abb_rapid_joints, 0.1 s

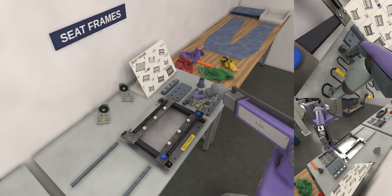R joints 32 77 75 18 -43 -43, 621 -297 41, -1 -13 -99, 100 -2 -1, 84, tips 15 -1 122, 21 98 121, 4 97 123, -8 31 78, -18 32 70. Torso joints 716. Base. Camera 271 643 999, 48 -56 -68, -79 -62 -4
MoveAbsJ [31.6,77.2,75.4,18.1,-43.3,-42.5], vmax, fine, tool0;
g_MoveTo 83.7;
Set_thumb [14.8,-1.0,122.2];
Set_index [20.9,97.9,120.8];
Set_middle [4.1,97.4,122.9];
Set_ring [-8.3,31.1,78.1];
Set_little [-18.3,32.1,70.3];
Set_torso [716.1];
Set_base [0.0,0.0,0.0];

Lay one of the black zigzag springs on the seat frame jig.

MoveAbsJ [31.5,76.2,78.1,18.4,-42.2,-43.0], vmax, fine, tool0;
g_MoveTo 83.4;
Set_thumb [14.9,-1.5,121.9];
Set_index [20.9,97.8,120.9];
Set_middle [4.5,97.7,122.9];
Set_ring [-8.3,31.0,77.8];
Set_little [-18.1,32.2,70.6];
Set_base [-0.2,0.0,0.0];
